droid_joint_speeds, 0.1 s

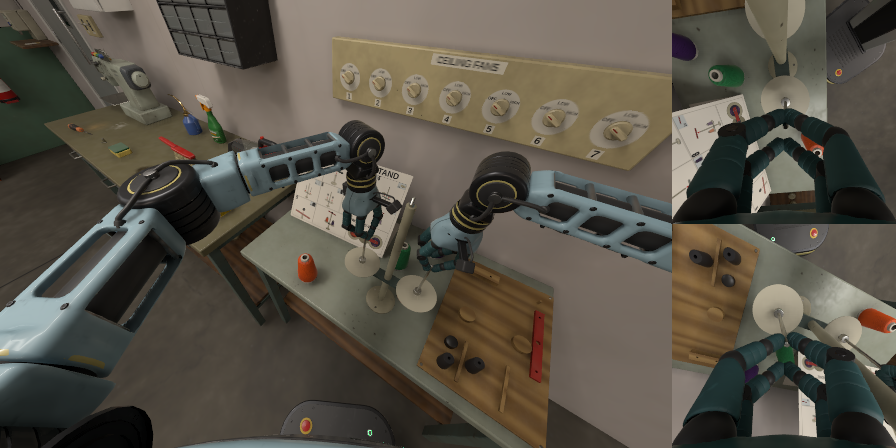R joints 94 59 -91 120 -87 84 159, 423 -183 259, 6 10 -99, 13 98 11, 0, tips 18 -6 130, 19 10 131, -19 5 130, -19 -5 130. L joints 89 9 -86 72 -86 89 -155, 497 -33 256, -7 -11 -99, -79 62 -1, 0, tips 19 5 129, 19 -4 129, -19 -5 130, -19 5 130. Torso joints 700. Base. Camera 133 3 671, 68 6 -73, 8 -100 0

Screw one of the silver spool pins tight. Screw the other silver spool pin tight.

[0.00, -0.02, 0.01, -0.01, -0.01, 0.02, 0.03, 1.00, 0.000, 0.000, 0.000, 0.000, 0.000, 0.000, 0.000, 0.000, 0.000, 0.000, 0.000, 0.000, 0.00, -0.02, 0.00, -0.02, 0.00, 0.00, -0.02, 1.00, 0.000, 0.000, 0.000, 0.000, 0.000, 0.000, 0.000, 0.000, 0.000, 0.000, 0.000, 0.000, 0.000, 0.000, 0.000, 0.00]
